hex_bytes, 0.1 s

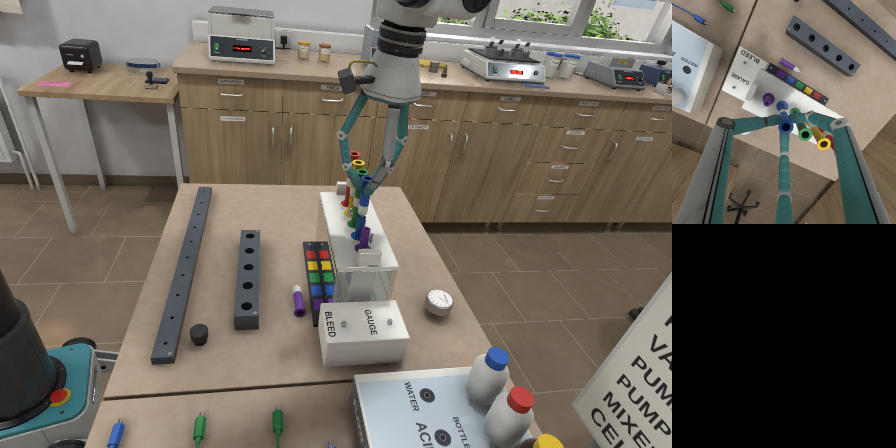R 80 291 553, -5 100 3, -15 -4 99, 9, tips 0 -9 198, 11 7 199, -9 6 199. Base. Camera 526, 6 55 83, 100 -10 0

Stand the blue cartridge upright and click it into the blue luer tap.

8017FB81D800800800E29800800800800800800800800800800800800
